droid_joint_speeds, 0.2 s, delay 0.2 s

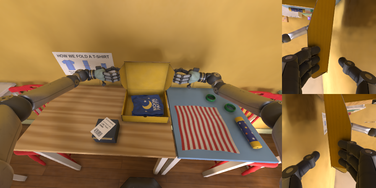R joints 73 43 -102 52 36 67 10, 711 -192 226, 19 98 0, -98 19 -1, 40, tips 0 -30 145, 23 28 147, 0 28 146, -23 28 147. L joints 72 43 -91 57 10 67 -10, 714 162 228, 16 -99 1, 99 16 0, 40, tips 0 30 145, 23 -27 146, 0 -28 146, -23 -28 147. Torso joints 685. Base. Head 2 46. Camera 137 2 632, 69 2 -72, 3 -100 0

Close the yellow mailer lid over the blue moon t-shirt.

[-0.02, -0.04, 0.02, -0.02, 0.05, 0.07, -0.08, 0.68, 0.000, 0.000, 0.000, 0.000, 0.000, 0.000, 0.000, 0.000, 0.000, 0.000, 0.000, 0.000, 0.01, -0.06, -0.04, -0.03, 0.04, 0.10, -0.09, 0.68, 0.000, 0.000, 0.000, 0.000, 0.000, 0.000, 0.000, 0.000, 0.000, 0.000, 0.000, 0.000, 0.000, 0.000, 0.000, 0.00, 0.00, 0.00]
